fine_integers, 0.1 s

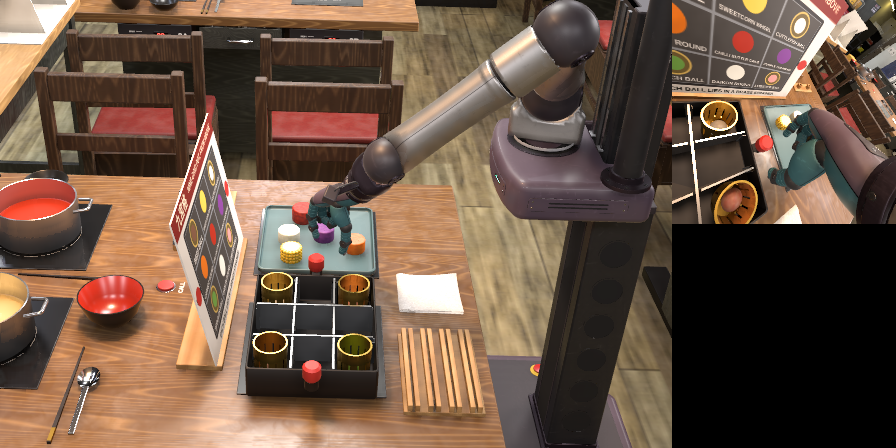R 471 182 131, 0 0 -100, 71 -70 0, 37, tips 15 11 124, 15 83 125, 7 44 74, -9 41 66, -21 39 59. Base. Camera 473 1589 1060, -1 -84 -54, -100 -1 3
47138,18155,13054,-29003,-12067,59,3668,1475,1142,12416,1460,8252,12514,666,4368,7382,-950,4062,6614,-2121,3944,5928,0,0,0

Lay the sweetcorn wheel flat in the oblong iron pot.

51122,12047,12781,-29030,-12066,28,3663,1485,1115,12416,1464,8263,12511,665,4379,7325,-952,4063,6629,-2101,3945,5932,-2,3,0
